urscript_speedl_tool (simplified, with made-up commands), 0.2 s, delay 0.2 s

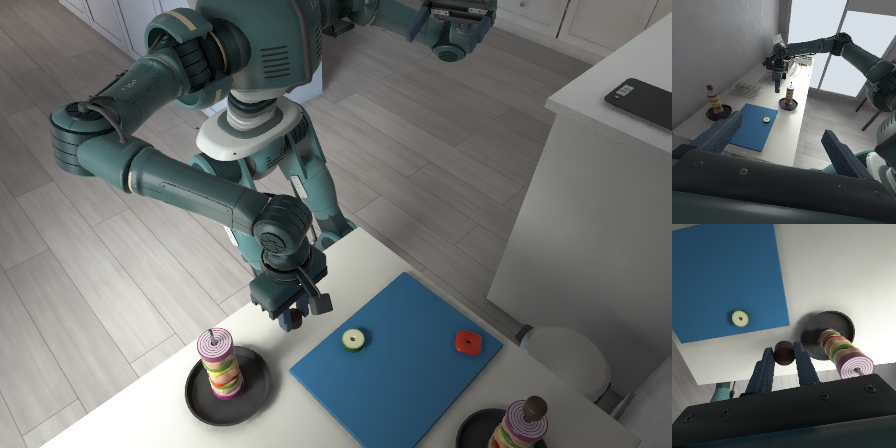R -65 662 433, 1 100 0, -68 0 -74, 27. L 191 417 867, -53 36 -77, -79 12 60, 110. Base. Camera 853, 0 72 69, 100 0 0

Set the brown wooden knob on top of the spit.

right: speedl(in_tool([-0.137, 0.172, -0.064, 0.02, 0.02, 0.29]), a=5)
right: rq_move(254)
left: speedl(in_tool([0.000, 0.000, 0.000, 0.00, 0.00, 0.00]), a=5)
left: rq_move(0)
set_base([0.000, 0.000, 0.00])
